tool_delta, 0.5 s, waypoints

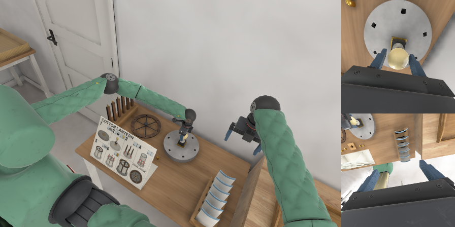R 358 631 449, 0 100 0, 87 0 -50, 110. L 215 1084 812, 0 100 1, 49 -1 87, 60. Base. Camera 1981, 8 73 68, 99 -11 0

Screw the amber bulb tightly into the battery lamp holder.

R500500500 L500500500501500513487
